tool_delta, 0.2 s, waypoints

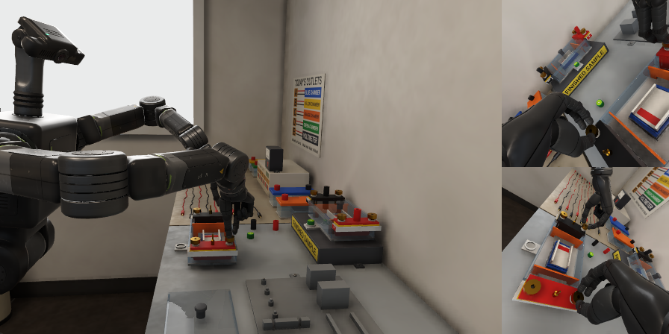R -43 340 891, 0 100 0, 17 0 99, 12, tips 15 33 124, 23 60 125, 6 61 125, -10 40 66, -21 39 59. L -77 340 1137, -1 100 0, -99 -1 15, 13, tips 15 -33 124, 24 -61 126, 6 -61 125, -9 -40 66, -21 -40 59. Base. Camera 442, 0 19 98, 100 -3 0

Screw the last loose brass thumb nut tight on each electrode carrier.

R500500501500500447501t500500501i500500501m500500500r500500500l501500500 L501499501501500447501t500500500i500500500m500500500r500500500l500500500 B500500500
